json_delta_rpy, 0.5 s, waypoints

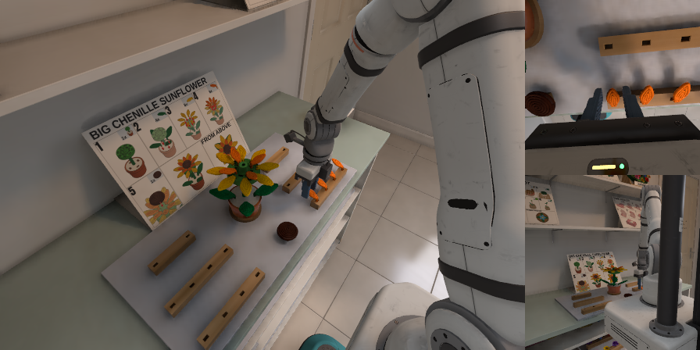R 435 -273 60, -1 1 -100, 2 -100 -1, 31. Base. Camera 218 222 644, 43 -55 -71, -78 -63 2

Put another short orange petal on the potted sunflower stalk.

{"arm": {"position": {"x": 0.2, "y": -0.2, "z": -4.3}, "rotation": {"roll": -0.1, "pitch": -0.1, "yaw": 0.1}, "grip": 0.00}}
